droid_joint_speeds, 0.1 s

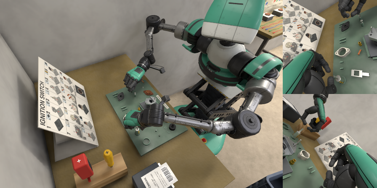R joints 104 67 -95 126 16 -35 63, 598 -119 90, 59 14 -79, 65 50 57, 2, tips 17 34 107, 19 59 108, 6 44 74, -10 40 66, -21 39 60. L joints 99 28 -67 64 96 -74 -32, 668 81 83, -3 -1 -100, -42 91 1, 3, tips 18 -34 107, 18 -60 108, 6 -44 75, -9 -40 66, -21 -39 60. Torso joints 129. Base. Camera 851 440 745, -34 -58 -74, -87 50 0

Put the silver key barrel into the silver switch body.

[0.00, 0.00, 0.00, 0.00, 0.00, 0.00, 0.00, 0.97, 0.000, 0.000, 0.000, 0.000, 0.000, 0.000, 0.000, 0.000, 0.000, 0.000, 0.000, 0.000, 0.000, 0.000, 0.000, -0.03, 0.01, -0.01, 0.03, -0.04, 0.05, -0.05, 0.97, 0.000, 0.000, 0.000, 0.000, 0.000, 0.000, 0.000, 0.000, 0.000, 0.000, 0.000, 0.000, 0.000, 0.000, 0.000, 0.000, 0.000, 0.000, 0.00]
